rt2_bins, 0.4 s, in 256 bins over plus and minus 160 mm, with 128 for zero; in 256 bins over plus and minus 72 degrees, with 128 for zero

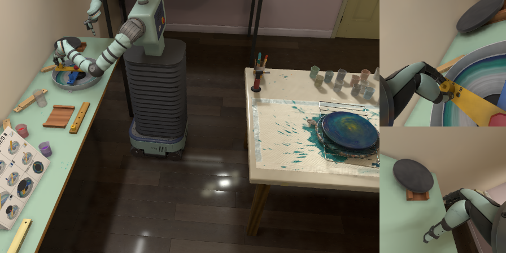R 474 -140 165, 0 1 -100, 71 -70 0, 81, tips 13 -10 103, 18 89 104, 3 90 105. L 587 179 85, 1 -2 -100, -94 34 -1, 29, tips 13 -18 105, 14 -60 105, 2 -59 105. Base. Camera -535 1916 1376, 10 -70 -71, -99 -14 0

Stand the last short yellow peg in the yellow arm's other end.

0 128 128 128 128 128 128 0 128 128 128 128 128 128 128 128 128 123 137 175 128 128 128 132 128 126 128 130 130 128 129 128 128 128 128 128
